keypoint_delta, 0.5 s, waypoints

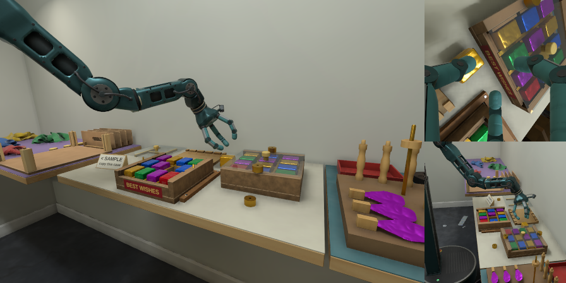R 47 158 717, 60 76 -25, 2 -33 -94, 54, tips 0 -36 153, 30 17 153, -30 18 152. Base. Camera 261, -1 21 98, 100 4 0

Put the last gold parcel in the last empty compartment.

R510508512503499506504497498t500500500i501500500m499500500
